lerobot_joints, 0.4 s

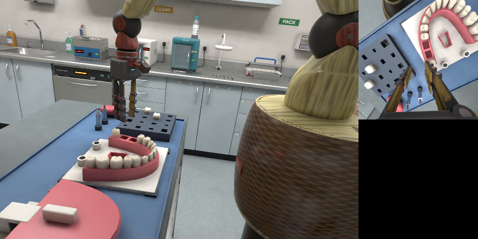R joints 16 20 36 90 1 33 18, 565 -149 117, 0 1 -100, 57 82 1, 38. Torso joints 348. Base. Camera 415 565 404, -4 -92 -38, -100 0 10
{"j1.pos": 15.9, "j2.pos": 20.5, "j3.pos": 35.8, "j4.pos": 90.2, "j5.pos": 0.7, "j6.pos": 33.2, "j7.pos": 18.0, "grip.pos": 29, "t1.pos": 348.4, "forward.pos": 0.0, "left.pos": 0.0, "turn_left.pos": 0.0}

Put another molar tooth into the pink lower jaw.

{"j1.pos": 21.4, "j2.pos": 19.1, "j3.pos": 36.4, "j4.pos": 92.0, "j5.pos": -0.2, "j6.pos": 32.3, "j7.pos": 31.9, "grip.pos": 29, "t1.pos": 348.4, "forward.pos": 0.0, "left.pos": 0.0, "turn_left.pos": 0.0}
